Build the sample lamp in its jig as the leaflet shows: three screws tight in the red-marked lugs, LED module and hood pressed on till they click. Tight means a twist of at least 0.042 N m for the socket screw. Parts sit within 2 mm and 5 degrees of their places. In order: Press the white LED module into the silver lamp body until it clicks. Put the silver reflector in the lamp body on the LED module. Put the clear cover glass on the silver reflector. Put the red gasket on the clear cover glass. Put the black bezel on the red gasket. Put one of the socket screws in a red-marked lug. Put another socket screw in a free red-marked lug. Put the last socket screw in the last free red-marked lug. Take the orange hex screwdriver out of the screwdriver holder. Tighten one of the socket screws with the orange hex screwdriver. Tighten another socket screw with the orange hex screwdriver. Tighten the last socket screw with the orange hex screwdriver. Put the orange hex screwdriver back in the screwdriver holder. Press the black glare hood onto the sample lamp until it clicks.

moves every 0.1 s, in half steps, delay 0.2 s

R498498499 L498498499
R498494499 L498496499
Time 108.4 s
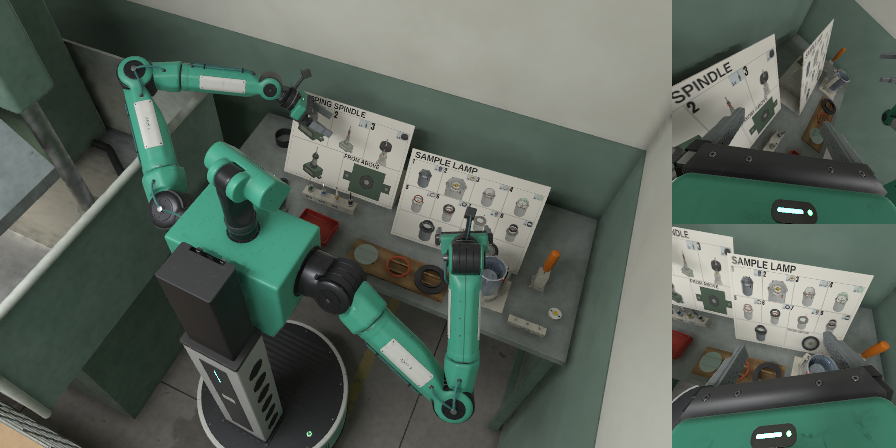C554 R576791456518559579598482492110e564833358 L488789554580559485501473404110e352743554

R496486498e500488500 L496488498e502492501
R496476498e498478499 L496476498e499478502
R496466498e498468499 L496466498e502468501
R496460498e500460500 L496460498e502462501
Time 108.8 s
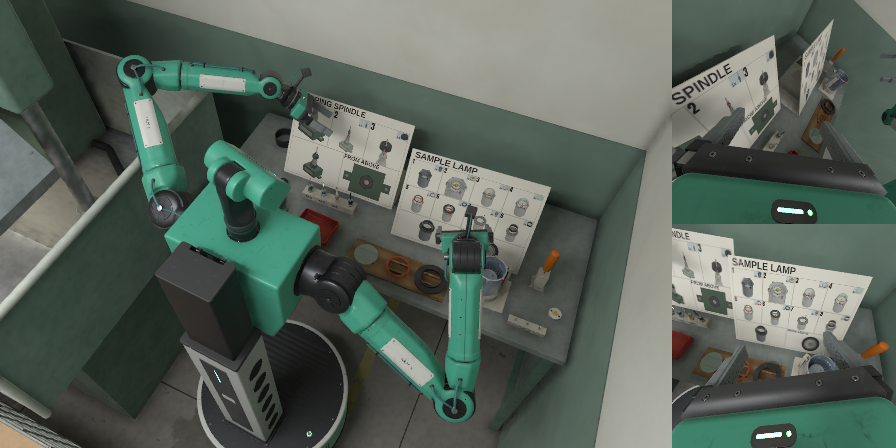C554 R576789456518559579598482492110e565832358 L488787554580559485501473404110e352743554

R498450499e504450500 L498450499e502458501
R498444499e508446501 L498444499e502456501
R496446498e506450500 L498448499e502456501
R496452498e502454501 L496452498e502458501
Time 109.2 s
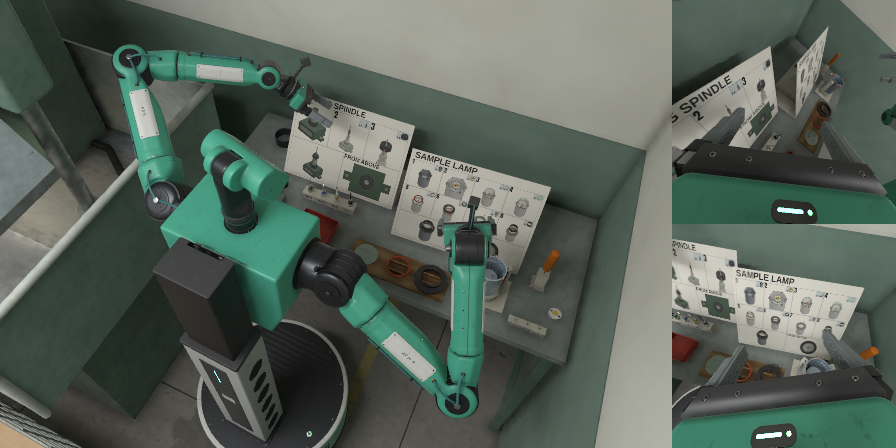C554 R576779456518559579598482492110e565823358 L488777554580559485501473404110e351734554

R498456499e500456500 L496456498e502458501
R498456499e500458500 L496458498e502458501
R496456498e501456498 L498456499e502458501
R497456497e503456499 L499454497e502460501
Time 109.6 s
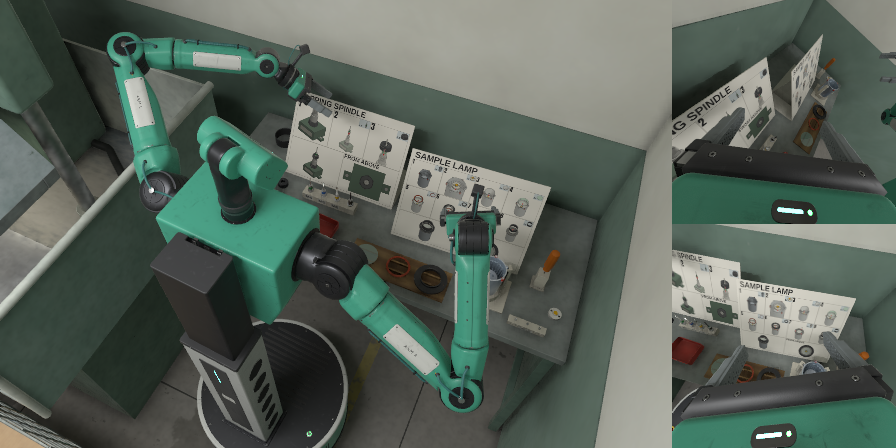C554 R576769456518559579598482492110e566813359 L488767554580559485501473404110e351724553

R497458497e502460501 L497458497e502464501
R498460499e500462500 L496462498e501464503
R497460501e498460499 L496460500e501462503
R496456498e500456500 L496456498e502460501
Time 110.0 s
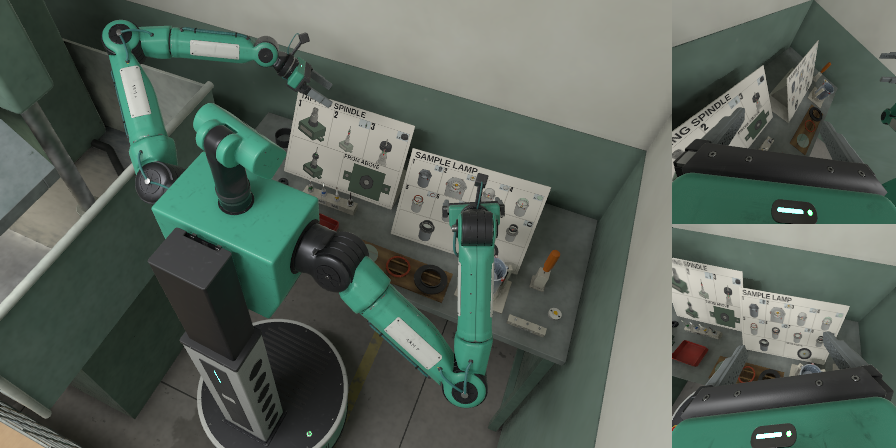C554 R576760456518559579598482492110e566804359 L488758553580559485501473404110e351715553

R496454498e503456499 L496456498e502460501
R496458498e500458500 L498458499e504462502
R496460498e498460499 L498460499e503462503
R498456499e500456500 L496456498e502458501
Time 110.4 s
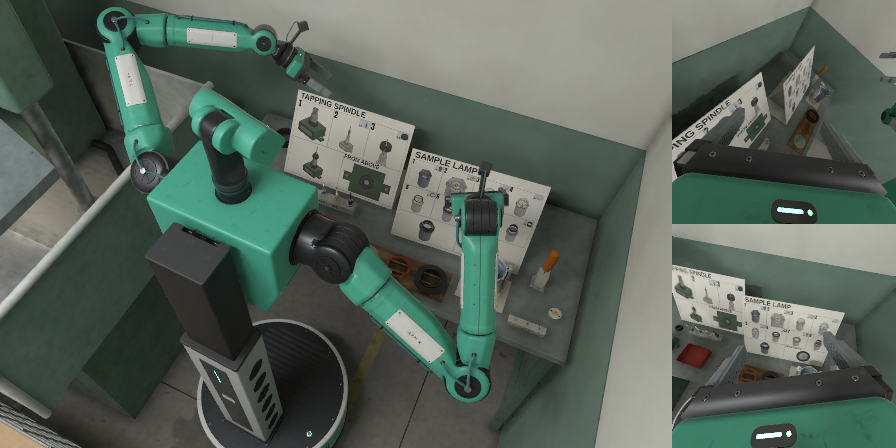C554 R576751456518559579598482492110e566795359 L488749554580559485501473404110e351706553

R498456499e500456500 L496456498e502458501
R496458498e498458499 L496458498e502460501
R496466498e493466497 L497468497e503464503
R496476498e494476498 L496478498e503474503
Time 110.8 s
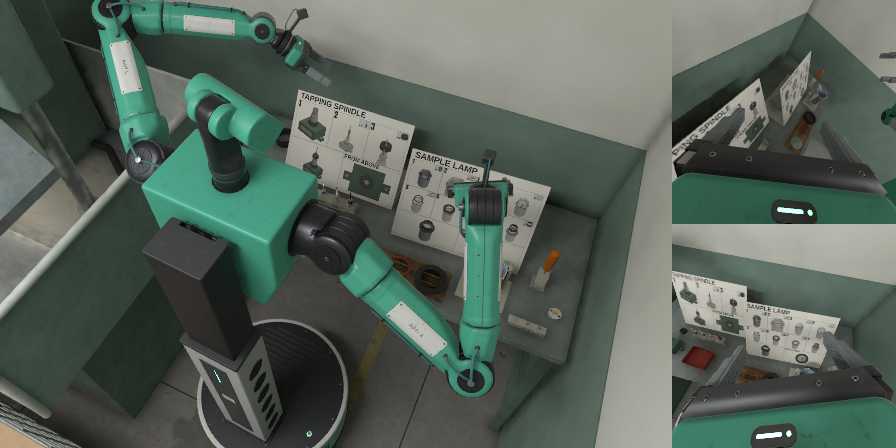C554 R576742456518559579598482492110e565786359 L488740554580559485501473404110e351697553

L498488499
hold
hold
hold
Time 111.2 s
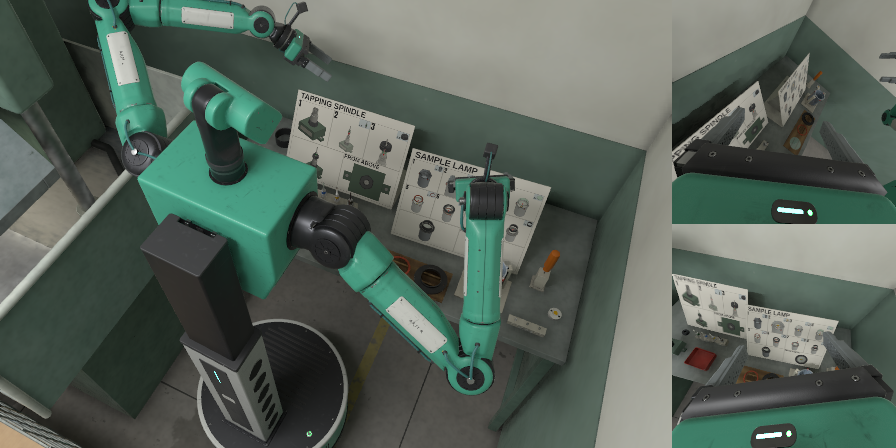C554 R576738456518559579598482492110e564781358 L488736554580559485501473404110e352691554

R497496497
hold
hold
R498500504
R498502510500502504500
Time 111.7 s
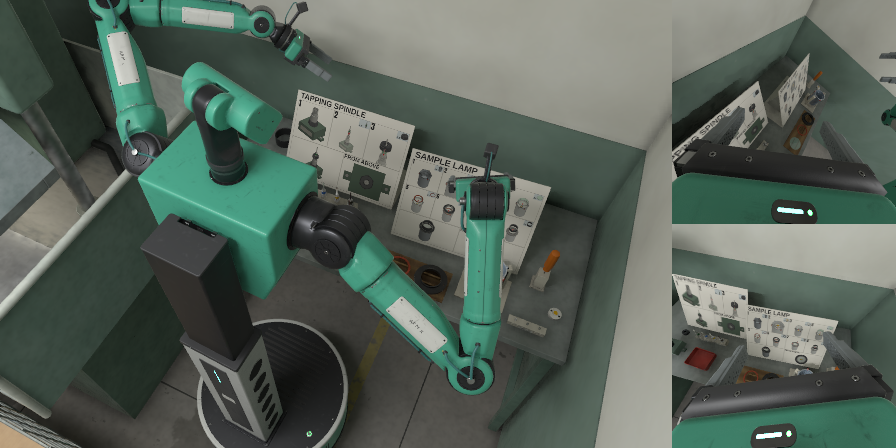C554 R576738456518559579598482492110e564781358 L488736554580559485501473404110e352691554

R500506515499502508500e511496511
R500510522498502510500e514498519
R499514528498504510500e514496519
R502518533497506512500e516494519
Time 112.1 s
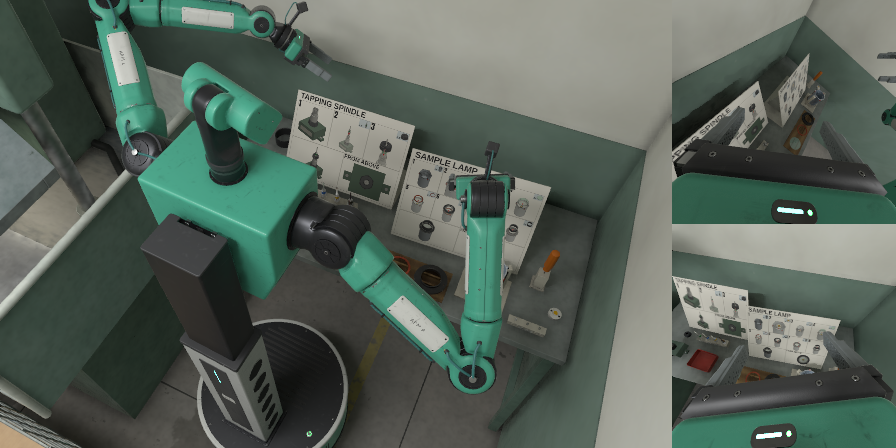C554 R577739458516560579598485491110e565781359 L488736554580559485501473404110e352691554

R500522537497506514500e519494523
R500526541496506516500e520492525
R499530545493508517500e523490529 L496498498
R500534548493510517500e523488529
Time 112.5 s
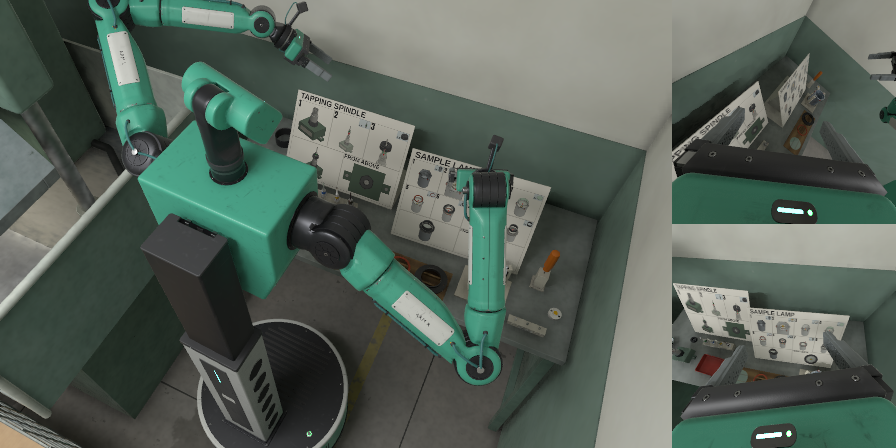C554 R577744466514563577599494487110e569780364 L489736554580559485501473404110e352691554

R499538549491510516500e523488529
R497542550491512516500e522488531
R497544549489514515500e524482531
R496550546488516514500e524480531
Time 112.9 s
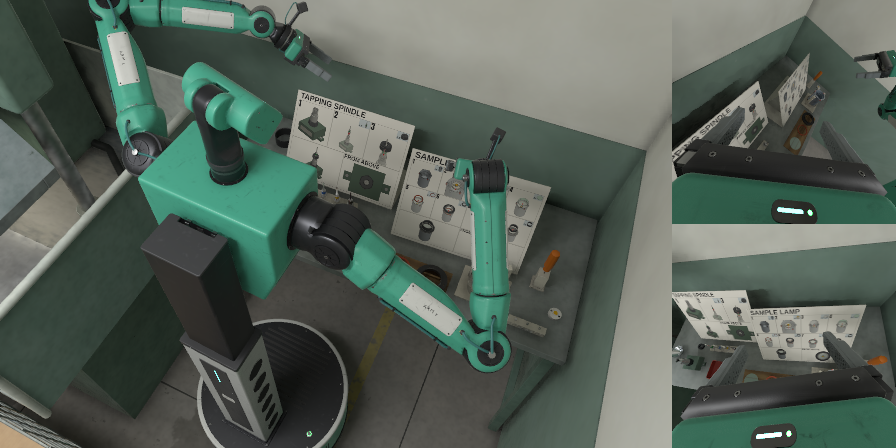C554 R578752477510569572598506481110e573778370 L488736554580559485501473404110e352691554

R497554544487516512500e523480529
R498556540487518510500e521478528
R502558533485520509500e522476526
R502560527486520507500e519476523
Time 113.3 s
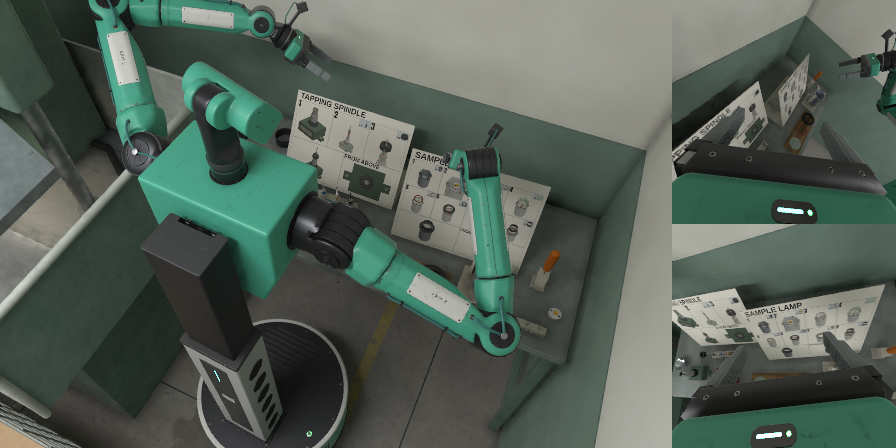C554 R578763488510576564594514469110e578774376 L488736554580559485501473404110e352691554

R504560521487520505500e517476522
R507560516486520503500e517478518
R510560508487520501500e515476517
R511556505487520499500e514478514
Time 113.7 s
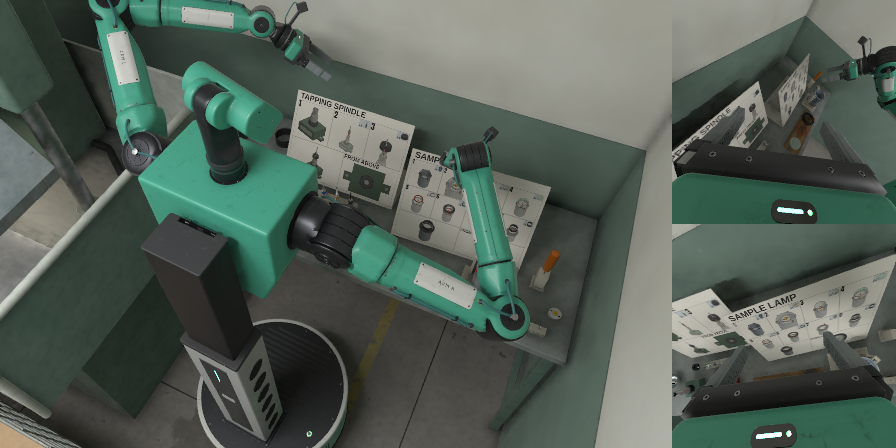C554 R580777495514584553587516453110e582769381 L488736554580559485501473404110e351691554

R513552499490520498500e511480515
R515550495490520498500e510482513
R516546492491518496500e508484512
R517540490492516494500e507486509
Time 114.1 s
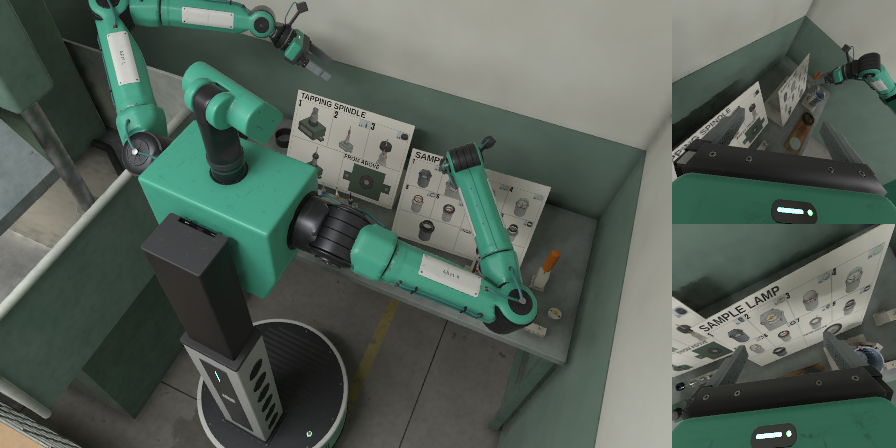C554 R583790496521588542578510439110e585763384 L488736554580559485501473404110e351691554

R514536486493514497500e506488507
R512530487494512498500e504490506
R511524489495510496500e504492506
R509518489497508497500e502496505
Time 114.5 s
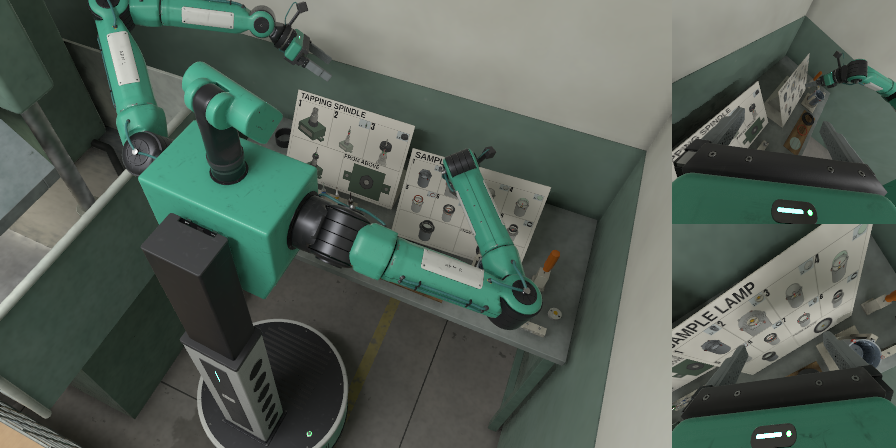C554 R587800494528590532570504428110e587759385 L488736554580559485501473404110e351691554

R506512492499506497500e501500503
R502506494498502499500e500500504
hold
R496498498500500500500
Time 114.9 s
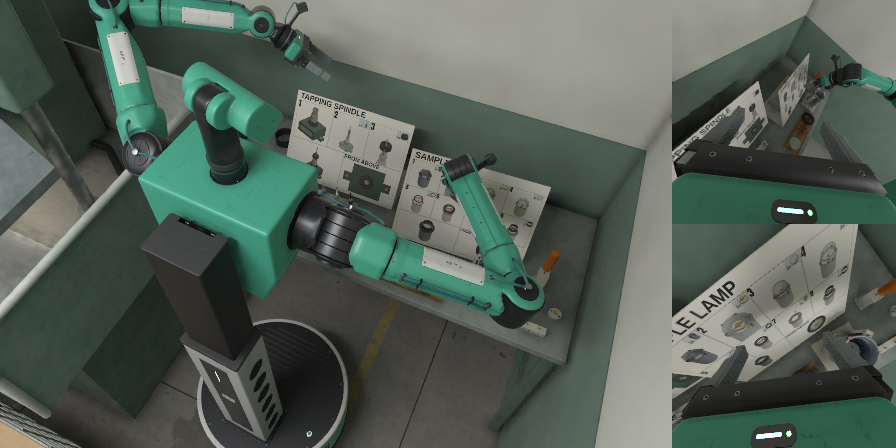C554 R589805493532590528565501424110e587757386 L488736554580559485501473404110e351691554

R496498498
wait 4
R494496498
hold
hold
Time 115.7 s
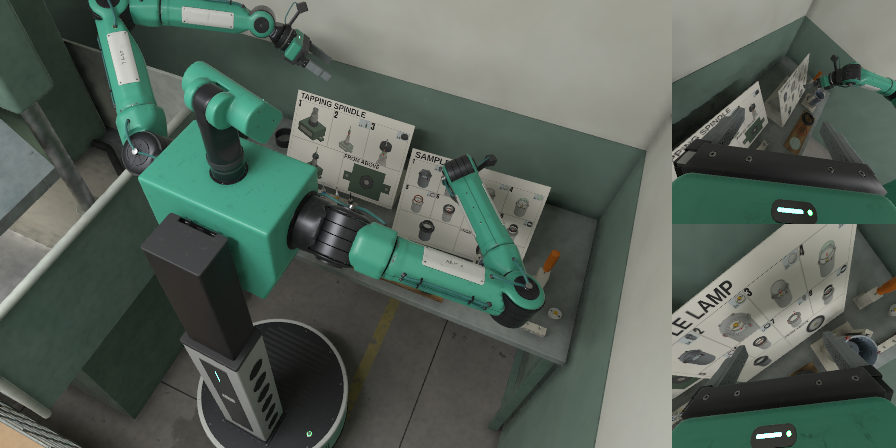C554 R589805492532591527565500424110e587757386 L488736554580559485501473404110e351691554

R499496497
hold
R499502491498496499494
R506514470494484500500
R513526447489472500484
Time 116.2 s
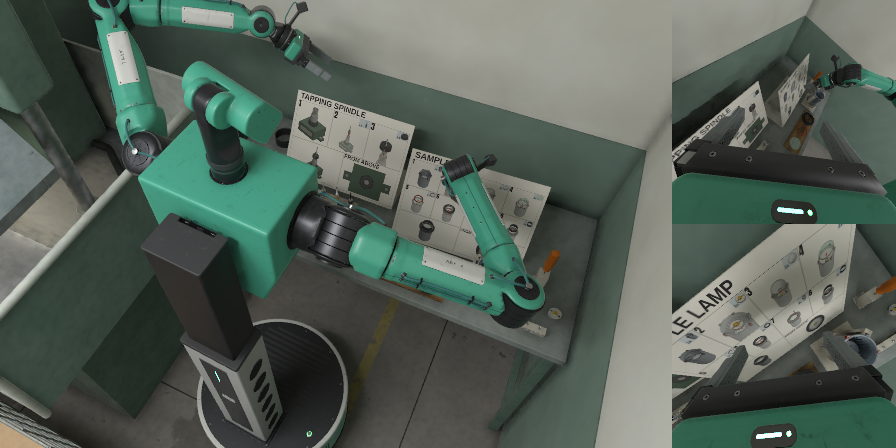C554 R589805492532591527565500424110e587757385 L488736554580559485501473404110e351691554

R520534426486462498500
R525536413483454499490
R534530408481450499500
R544520410481450499492
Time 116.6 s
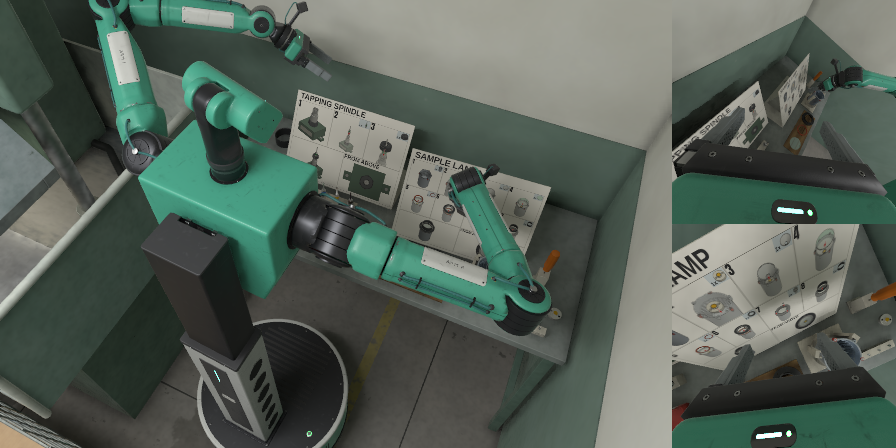C554 R592810482527592526578494438093e586746376 L488736554580559485501473404110e351691554

R551510413480450501500
R558502418480452501493
R565500421481452499500
R571500428481450499494
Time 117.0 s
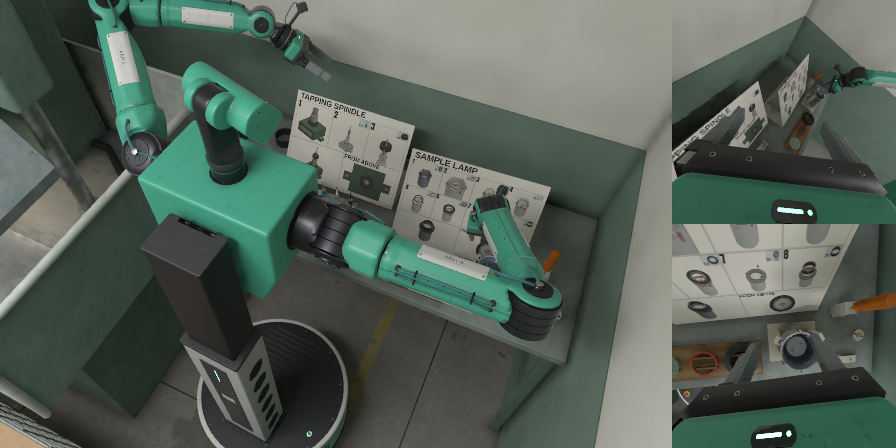C554 R602816463519596522595488473075e583727365 L488736554580559485501473404110e351691554

R575504434481448499500
R577514439481448499500
R576530447479448498500
R573546454479446498500
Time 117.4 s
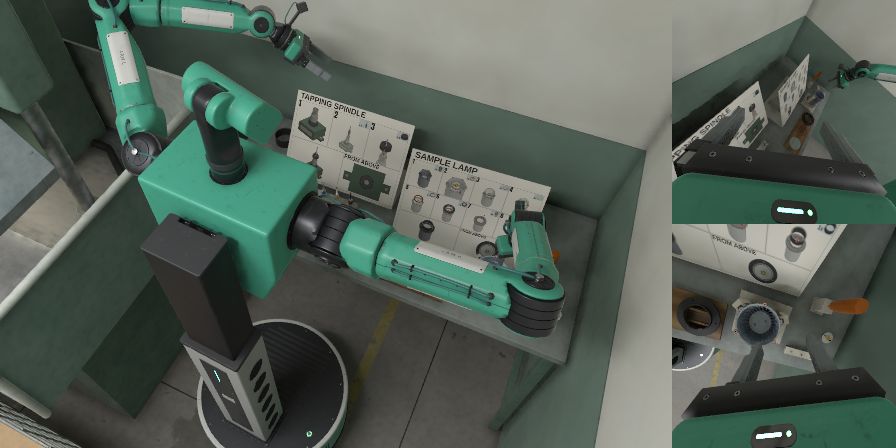C554 R617816447513598515598486512062e580718363 L488736554580559485501473404110e352691554

R568560461479448498500
R564568466481450499503
R560570471481450499500
R560570471482452497495
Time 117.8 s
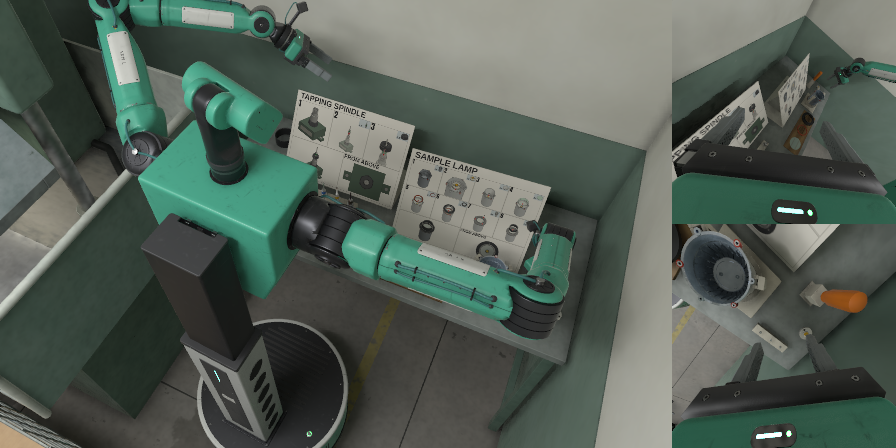C554 R634826437510599505586489550062e583727366 L489736554580559485501473404110e352691554

R556566473482454497500
R546558478484462498500
R524548488491478496500
R510534497497490497500
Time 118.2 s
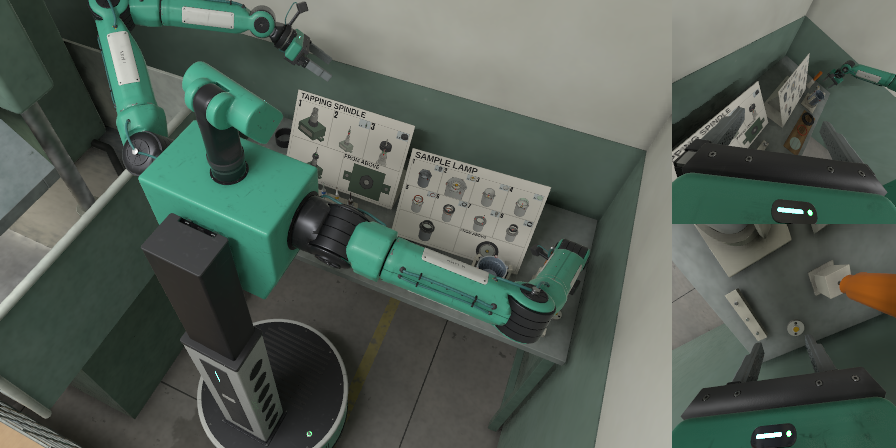C554 R648842430510599496562497578061e585745372 L489736554580559485501473404110e351691554

R500514500
hold
hold
hold
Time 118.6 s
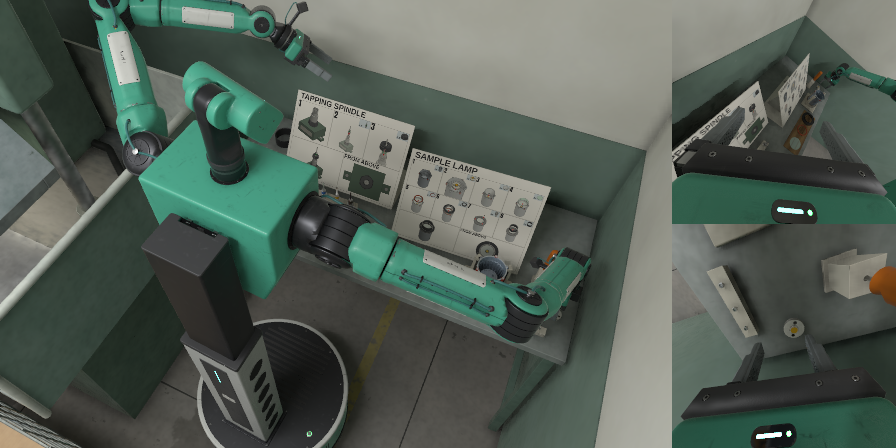C554 R652850429511599493554500584061e585752375 L489736554580559485501473404110e351691554

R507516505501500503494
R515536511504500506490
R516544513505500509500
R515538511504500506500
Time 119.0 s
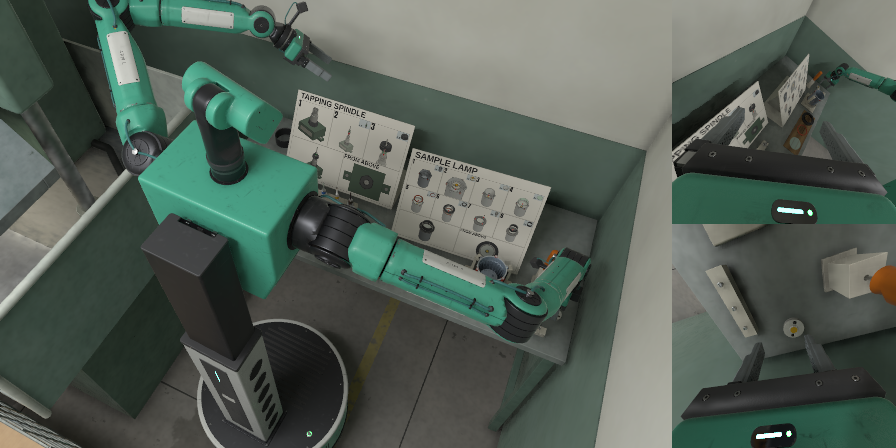C554 R652851429511599493554500584054e585754377 L488736554580559485501473404110e351691554

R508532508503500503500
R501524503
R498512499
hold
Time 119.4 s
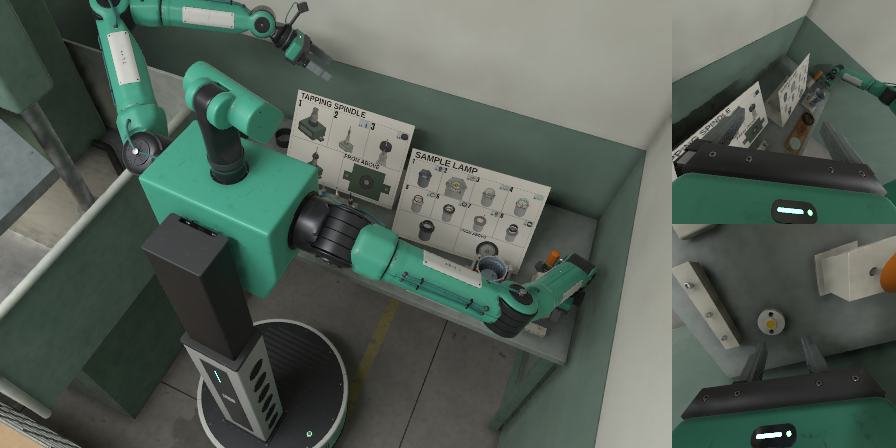C554 R656861431505600496554500584051e585765384 L489736554579559485501473404110e351691554

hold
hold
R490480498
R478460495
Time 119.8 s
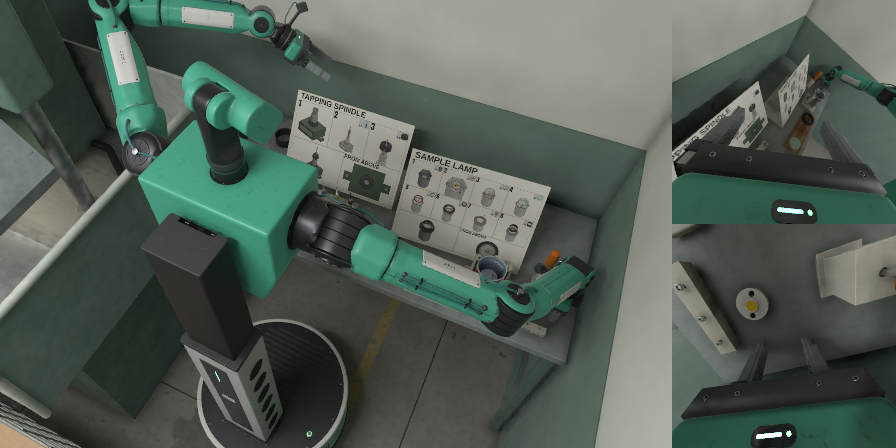C554 R656863431506600496554500584051e584766385 L488736554580559485501473404110e351691554

R454446492
R429442488
R417440487
R409438489
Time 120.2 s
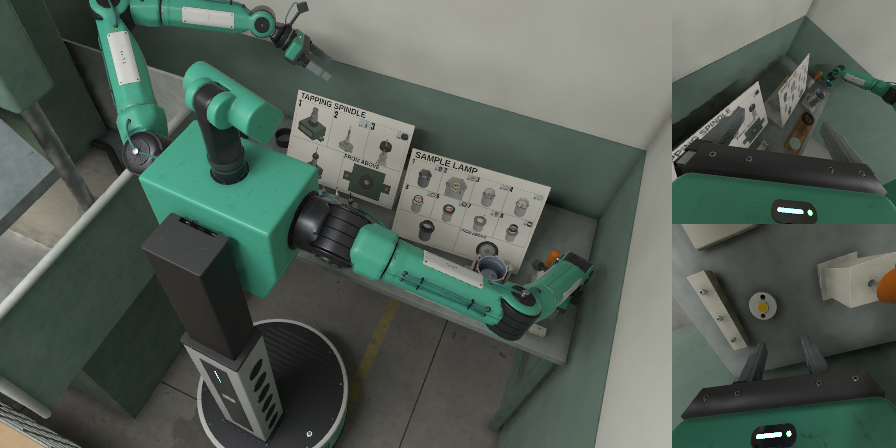C554 R651856431506600496554500584051e585758379 L489736554579559485501473404110e351691554

R405440489502506501500
R407448490502518501500
R406466492504550502500
R419484497508582501500
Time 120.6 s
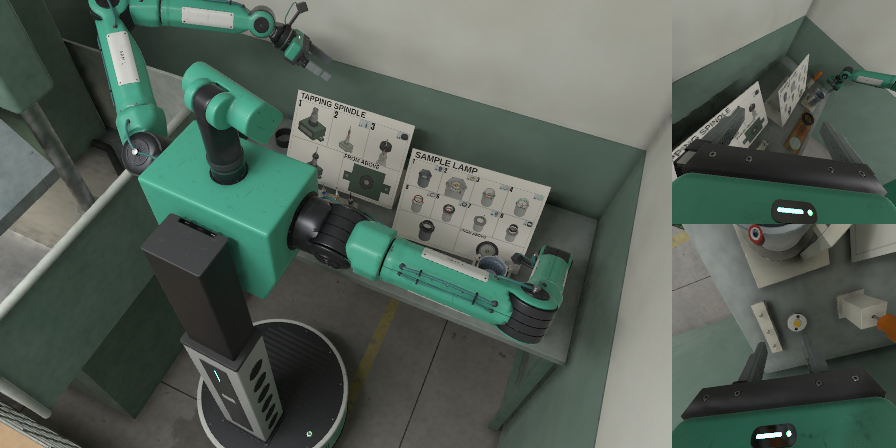C554 R633843429507600496555499584051e584736368 L488736554580559485501473404110e351691554

R476496505509598499500
R539498516509600499500
R571500521509600499500
R575504518508598497500
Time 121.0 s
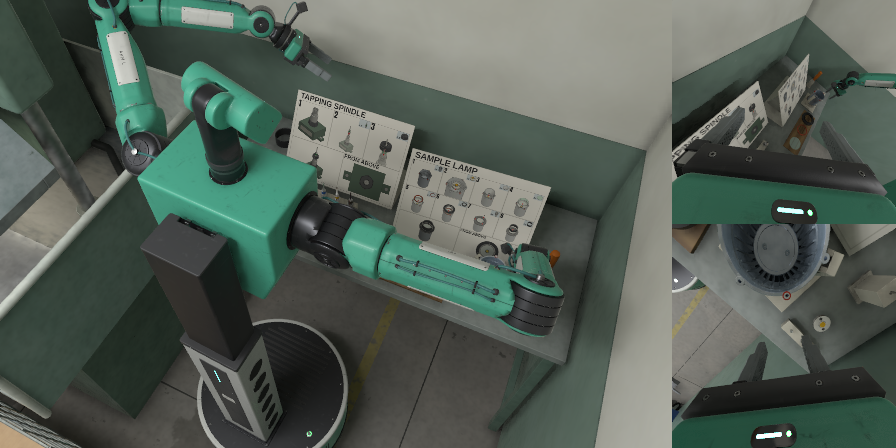C554 R619839429505600497590496544051e583725366 L488736554580559485501473404110e352691554

R563516515508600497500
R547528511508598497500
R528546505506598496500
R514560503506596496500e503556523
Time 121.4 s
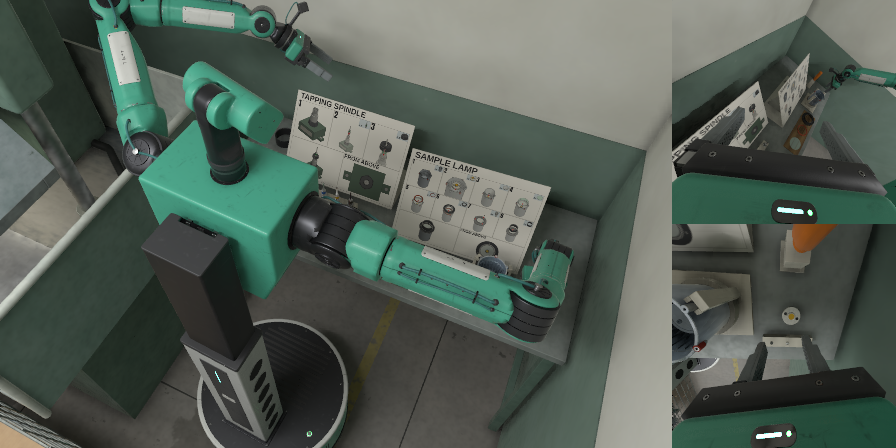C554 R635841433504600500595496470051e584737369 L489736554579559485501473404110e352691554

R506568502508590497500
R502562501506578496500
R496552498503548497500
R496538500502520496500
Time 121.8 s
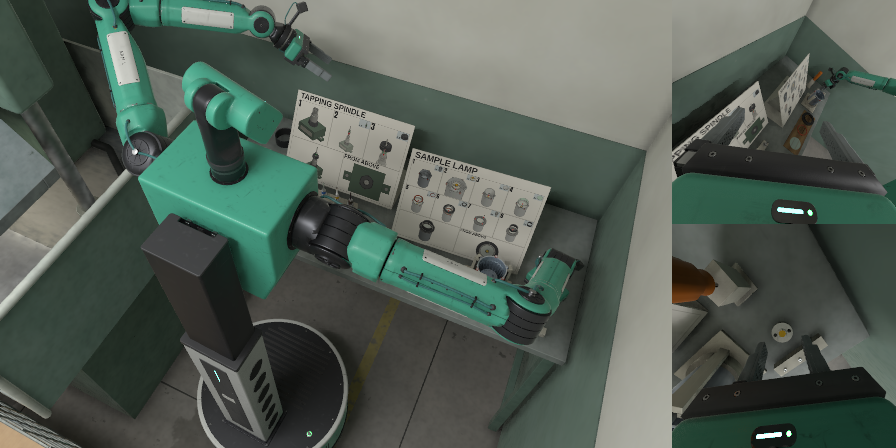C554 R639854434505600502551499414051e585749373 L488736554580559485501473404110e351691554

R496520498
hold
hold
hold
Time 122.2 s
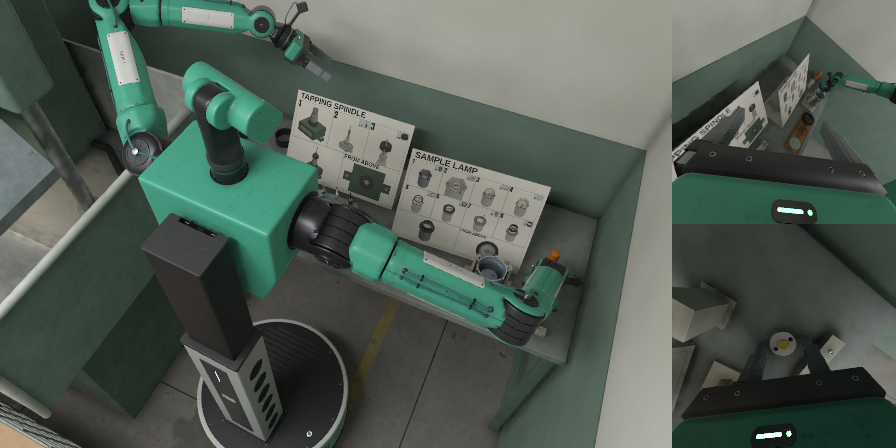C554 R639863434507600502530500405051e584755375 L489736554580559485501473404110e351691554

hold
R497500501
R497502503
R497504501
R498506499
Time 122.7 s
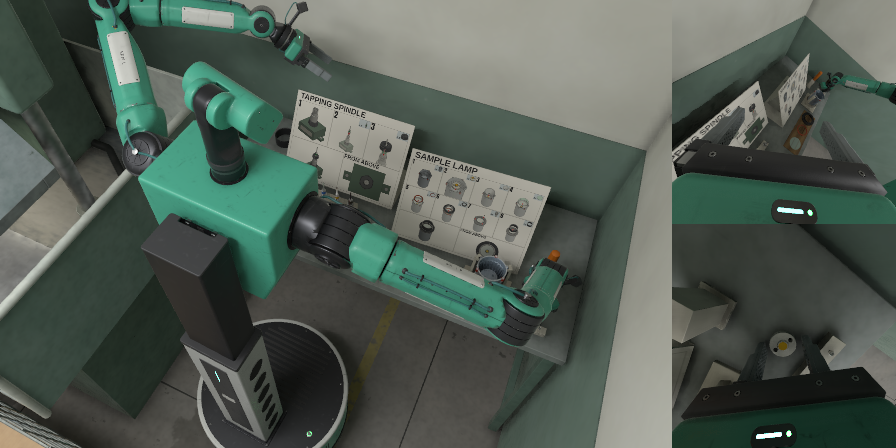C554 R639864434507600502530500405051e584756375 L488736554580559485501473404110e351691554

R497506501
R496506500
R498498499
hold
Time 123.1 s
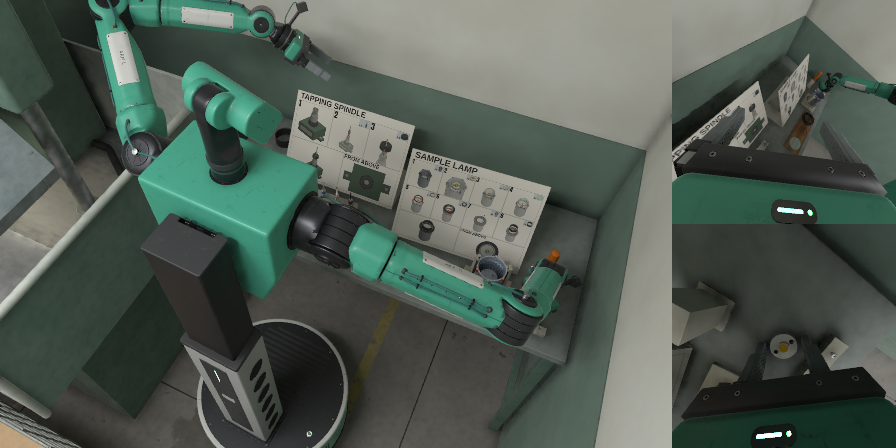C554 R639865434507600502530500405050e584757376 L488736554580559485501473404110e351691554

hold
hold
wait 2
R496496500500500500500
R496496500500500500460
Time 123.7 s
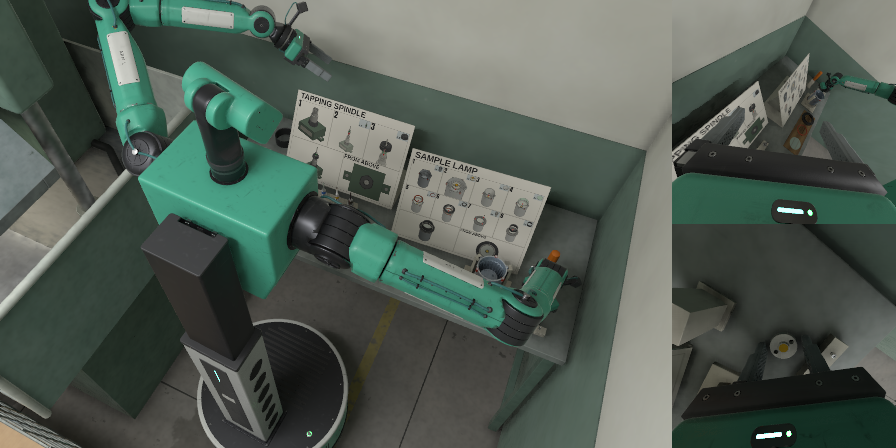C554 R639865434507600502530500405050e584757376 L488736554580559485501473404110e351691554

R498496499500500500460
R498496499500500500460
R498496499500500500490
R498496499500500500490
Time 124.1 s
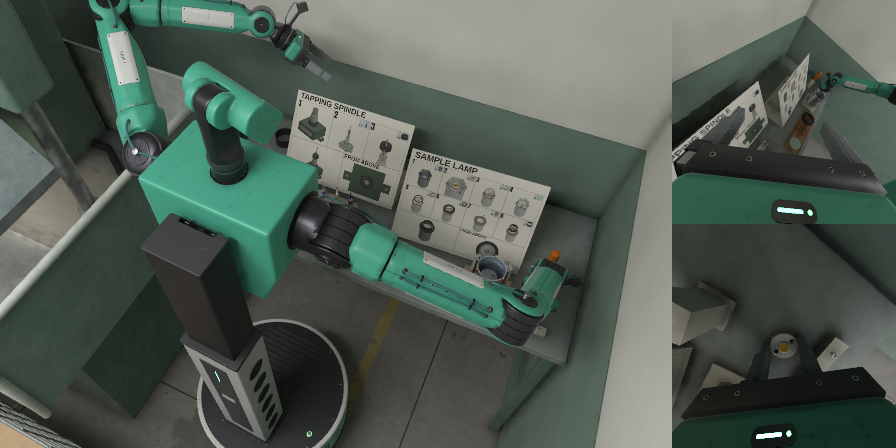C554 R639864434507600502530500405037e584757376 L489736554580559485501473404110e351691554

R498496499500500500490
hold
R496498498
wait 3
R498472499
R498446499501498498500
R499426497500490500500
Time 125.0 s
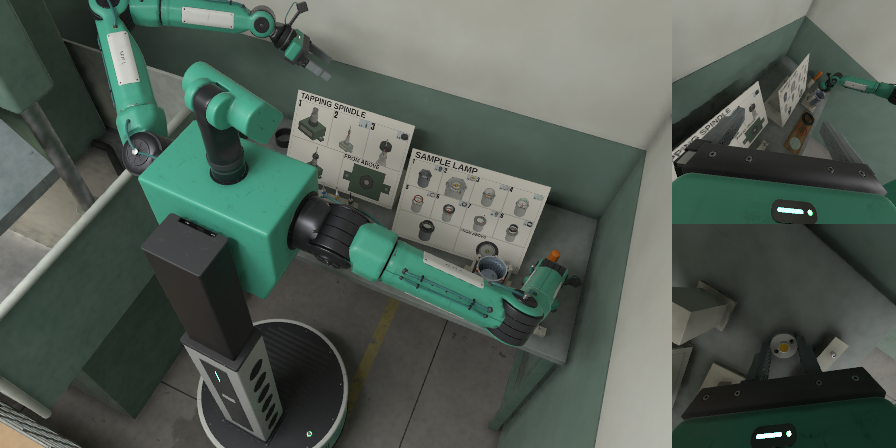C554 R639864434506600502530500405037e584757376 L488736554580559485501473404110e351691554

R495418496499480502500
R494404498502468501500
R491394501502458501500
R479392504499456502500
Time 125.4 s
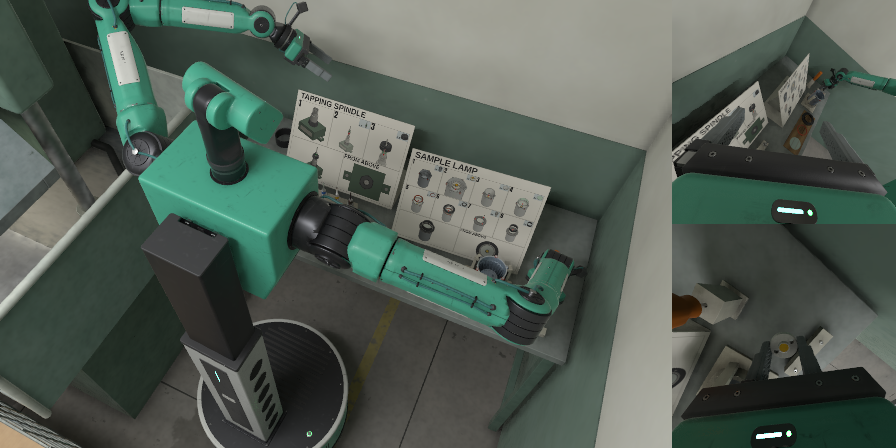C554 R639850434507600502538499407037e585746372 L488736554580559485501473404110e351691554

R464398509499456502500
R445412514499454502500
R426428517499452502500
R410458524502454501500
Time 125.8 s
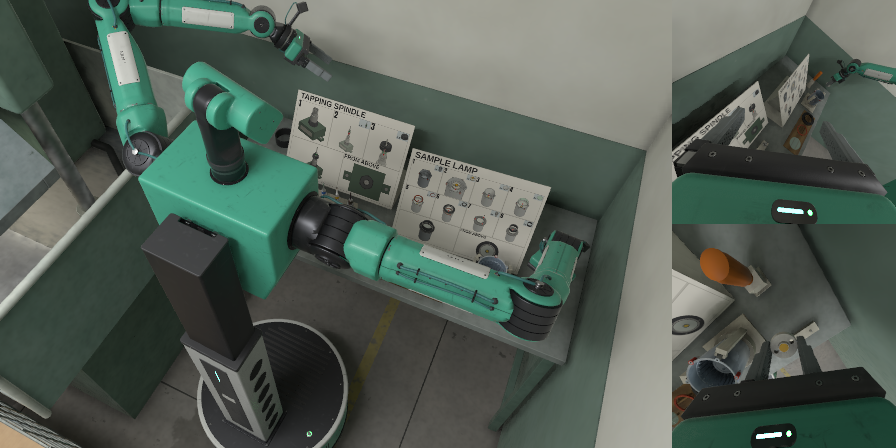C554 R635828435506600504566500425037e583729366 L489736554580559485501473404110e351691554

R400484528502456501500
R395496528499456502500
R402500527499460502500
R430510519502472501500
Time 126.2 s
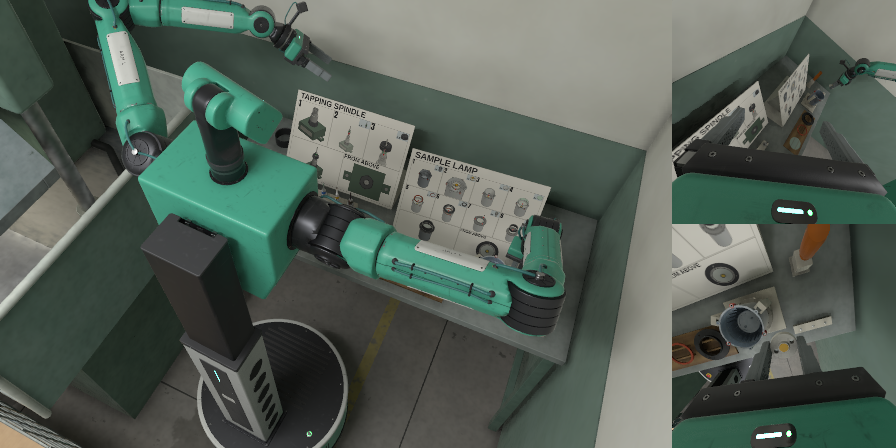C554 R617818440504600506588499452037e580717363 L488736554580559485501473404110e351691554

R459518509502484501500
R481514503
hold
hold
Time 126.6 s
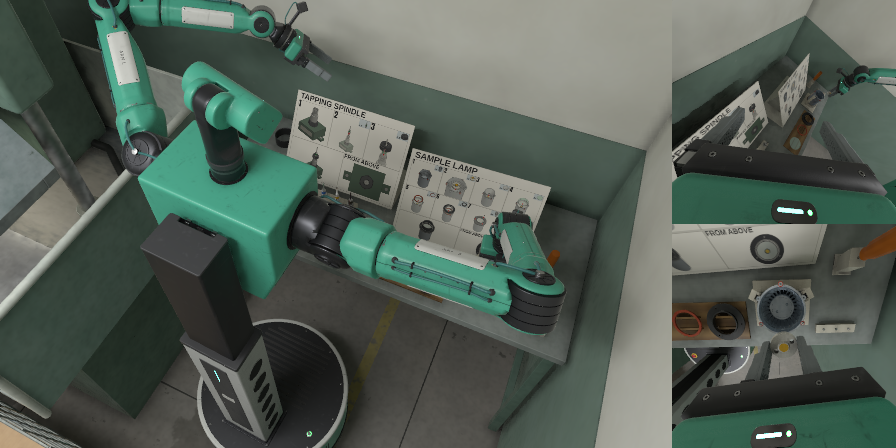C554 R602821445502600507596500473037e580717364 L488736554580559485501473404110e352691554

hold
R506510518
R514524534
R518536540
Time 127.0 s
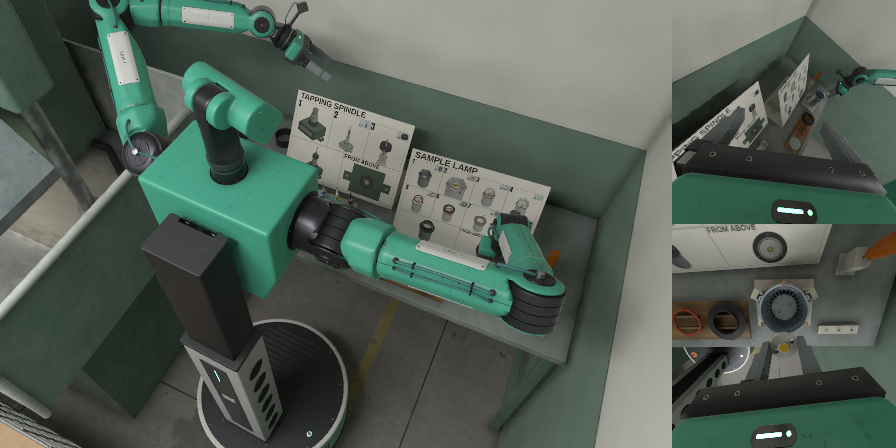C554 R601821445502600507596500473037e581718364 L489736554580559485501473404110e352691554

R517542537
R510546523
R501544507
R496538498
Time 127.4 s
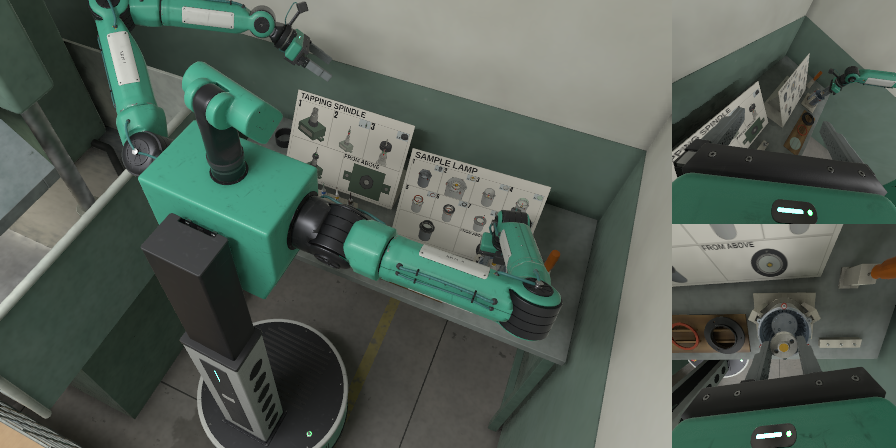C554 R605829453501600507596501473037e584733368 L489736554579559485501473404110e352691554

R496530498
R496526498
R498522499
R498512499
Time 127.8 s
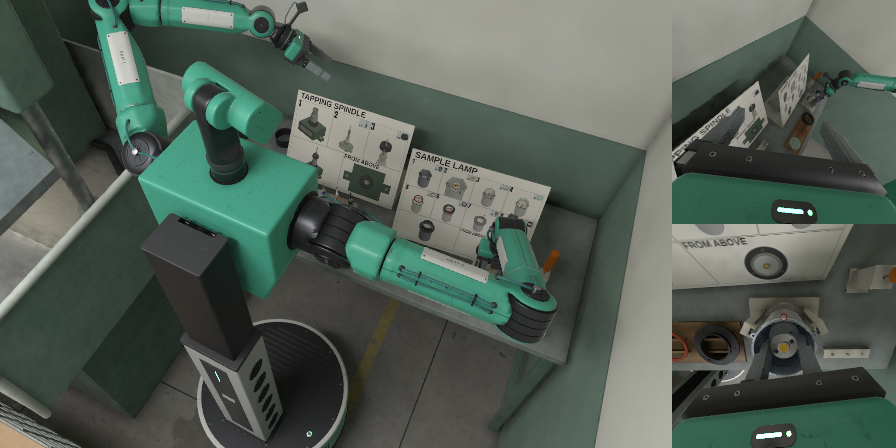C554 R605838454502600507596500473037e585740370 L488736554580559485501473404110e351691554

hold
hold
hold
hold
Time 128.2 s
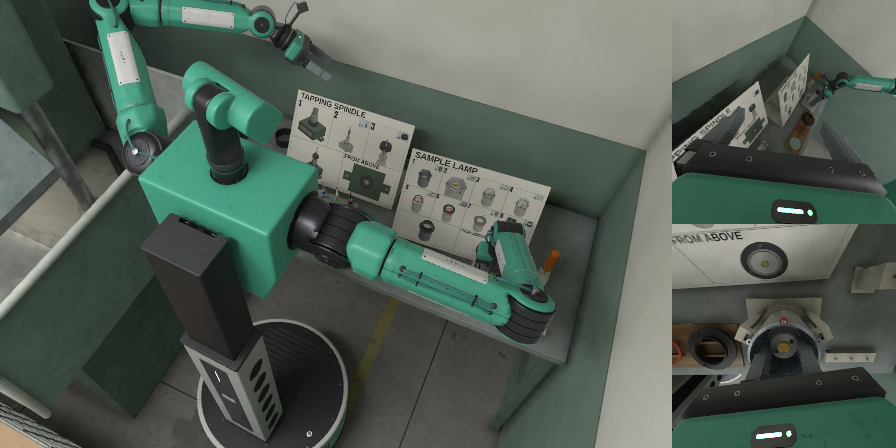C554 R605842454502600507596500472037e585742370 L489736554580559485501473404110e351691554

R498498499
R498500499
hold
R496502498
R496504498
R498506499
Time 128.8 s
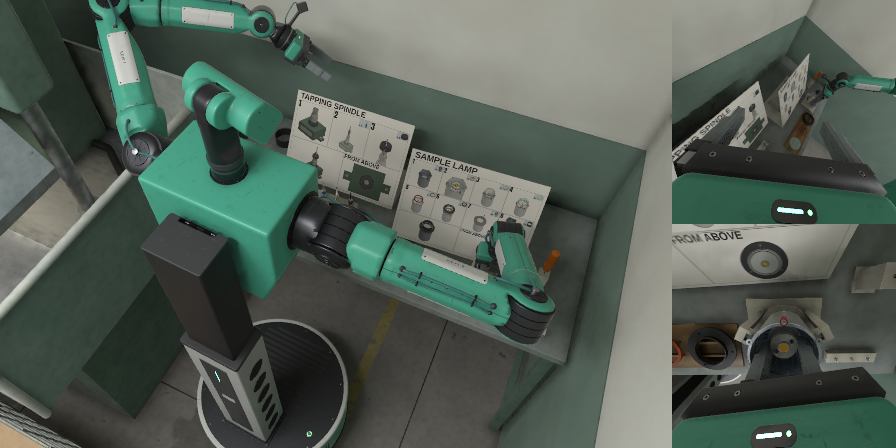C554 R605842454502600507596500472037e585742370 L489736554580559485501473404110e351691554

R498506499
R498508499
R498506499
R496498498
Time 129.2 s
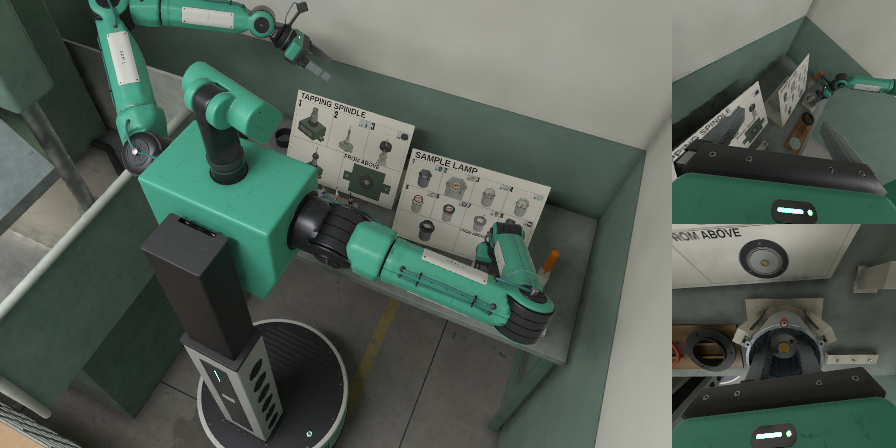C554 R605844454502600507596500472037e585744371 L489736554580559485501473404110e351691554

hold
R498498499
hold
hold
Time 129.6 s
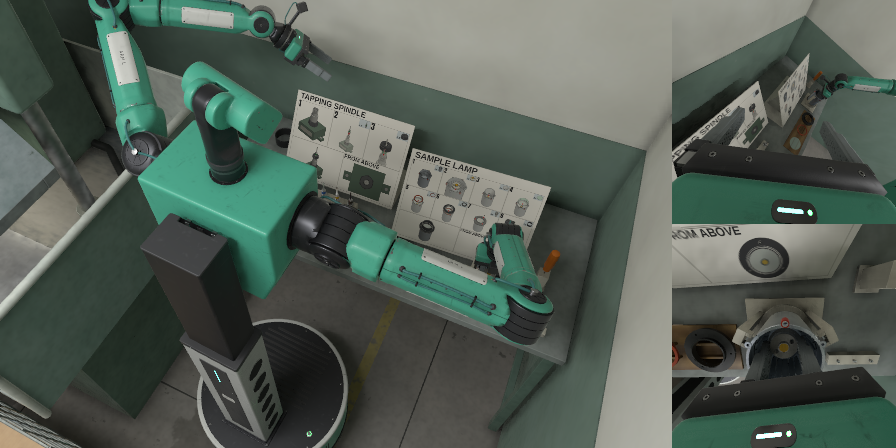C554 R605844454502600507596500472037e585744371 L488736554580559485501473404110e352691554

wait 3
R498500499
R498502499
R498504499
R498506499
R498508499
R498510499
R498512499
R498514499
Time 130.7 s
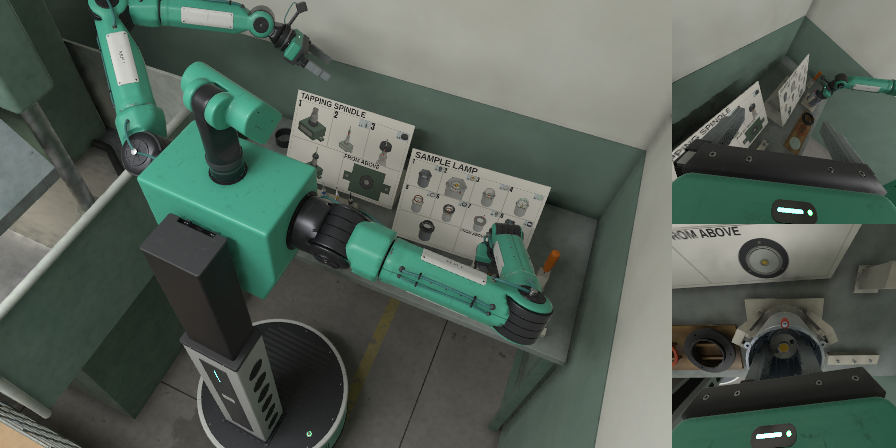C554 R605844454502600507596500472037e585744371 L488736554580559485501473404110e352691554

R498516499
hold
hold
hold
